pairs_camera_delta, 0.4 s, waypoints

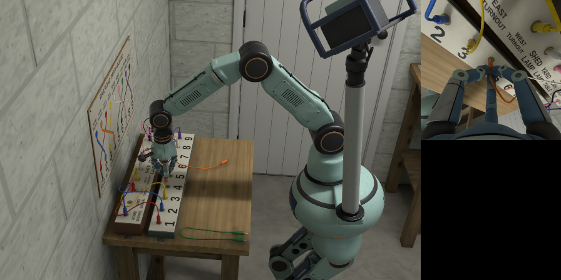R -158 116 1815, 2 79 61, -17 -60 78, 2, tips 0 -11 147, 8 5 146, -6 5 146. Base. Camera 1239, 2 -82 -57

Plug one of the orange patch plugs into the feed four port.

position x=+2 y=+5 z=+6 rotation rx=+0.0 ry=+0.3 rz=+0.2 grip=-2 thumb thumb_x=+0 thumb_y=+6 thumb_z=-3 index index_x=-5 index_y=-4 index_z=-3 middle middle_x=+3 middle_y=-3 middle_z=-2 | base forward=+0 left=+0 turn_left=+0.0
